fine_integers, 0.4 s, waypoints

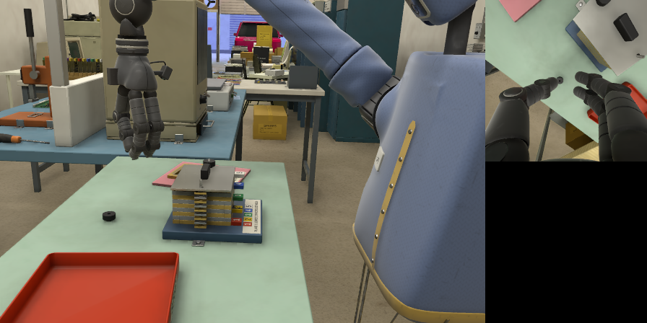R 664 -2 157, 1 0 -100, -64 76 -1, 29, tips 0 -27 177, 15 25 178, -15 25 178. Base. Camera 455 829 379, -1 -96 -29, -100 0 3
66389,-238,15659,-10728,29381,-15,2921,0,-2657,17654,1517,2523,17817,-1517,2505,17816,0,0,0

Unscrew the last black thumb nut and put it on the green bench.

59907,-2650,16875,-779,31375,11,2938,0,-2650,17659,1517,2484,17815,-1517,2485,17822,4,8,0
